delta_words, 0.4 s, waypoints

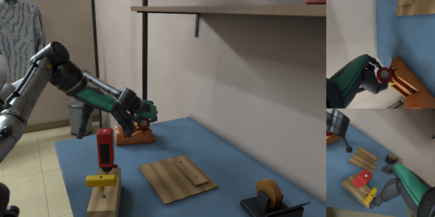R -146 297 595, 0 100 0, 95 0 30, 96, tips 15 -12 123, 21 106 124, 4 106 125, -13 107 122, -28 104 102. L -69 435 993, -26 66 71, -96 -8 -27, 29, tips 15 -17 124, 16 -77 125, 6 -45 62, -10 -43 56, -22 -42 51. Camera 542, 1 36 93, 100 -3 0

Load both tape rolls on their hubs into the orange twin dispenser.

R right 0 L right 1 down 17 near 3 tipaway 0 close 15t505457485i505544484m500500500r500500501l500500500
